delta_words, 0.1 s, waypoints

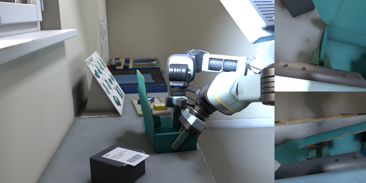R 136 432 1206, -6 99 -9, 13 -8 -99, 12. L 107 435 1031, -63 78 -8, -14 -1 99, 8. Base. Camera 1282, -1 23 97, 100 4 0

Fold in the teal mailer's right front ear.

R right 0 tipaway 0 L down 8 near 2 tipleft 1 close 3 B500500500
